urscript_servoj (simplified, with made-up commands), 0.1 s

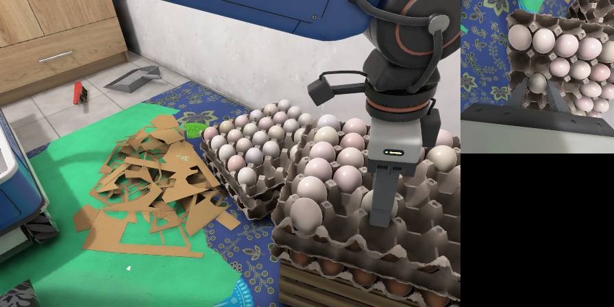R joints -45 76 32 -2 66 19, 1039 679 322, 10 7 -99, -44 90 2, 49. Camera 1129 343 678, -62 46 -64, 65 75 -9
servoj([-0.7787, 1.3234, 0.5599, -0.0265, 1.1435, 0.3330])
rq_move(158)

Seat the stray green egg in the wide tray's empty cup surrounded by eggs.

servoj([-0.7780, 1.3238, 0.5551, -0.0260, 1.1488, 0.3323])
rq_move(170)
